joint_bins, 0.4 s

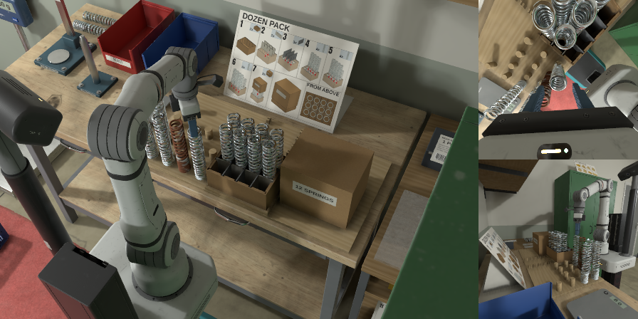R joints -17 -6 121 -1 65 62, 395 78 244, 0 0 -100, -70 -71 0, 56. Torso joints 514. Base. Camera -397 -576 1300, 54 34 -77, 49 -87 -5

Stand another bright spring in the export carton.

128 135 143 128 106 128 131 128 128 128 128
